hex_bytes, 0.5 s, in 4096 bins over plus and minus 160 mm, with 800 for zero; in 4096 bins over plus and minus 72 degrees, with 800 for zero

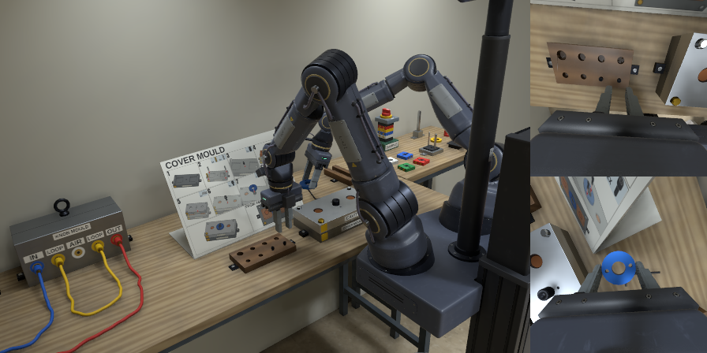R 106 646 1374, -33 94 -8, -24 -1 97, 61. L 6 645 1084, 0 100 0, 84 0 54, 24. Base. Camera 732, -3 41 91, 100 7 0

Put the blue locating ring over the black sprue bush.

6FF29A68183F803738893800800800800800800C82800800800
